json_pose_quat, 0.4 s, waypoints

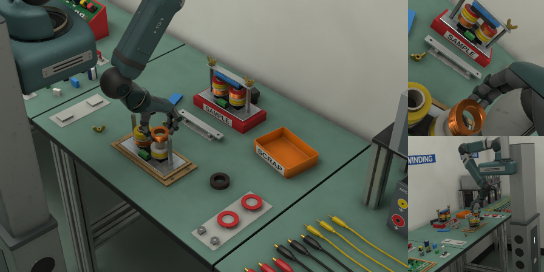R 328 -20 107, 0 0 -100, 99 -13 0, 44, tips 15 17 124, 24 76 126, 6 76 125. Base. Camera -419 -1095 1136, 50 60 -62, 76 -65 -1
{"arm": {"position": [0.328, -0.020, 0.107], "rotation": [0.000, 0.752, 0.659, 0.000], "gripper": 0.044, "thumb": [0.015, 0.017, 0.124], "index": [0.024, 0.076, 0.126], "middle": [0.006, 0.076, 0.125]}, "base": [0.000, 0.000, 0.000]}

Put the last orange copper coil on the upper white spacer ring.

{"arm": {"position": [0.328, -0.019, 0.100], "gripper": 0.030, "thumb": [0.016, 0.037, 0.120], "index": [0.023, 0.066, 0.124], "middle": [0.006, 0.066, 0.123]}}
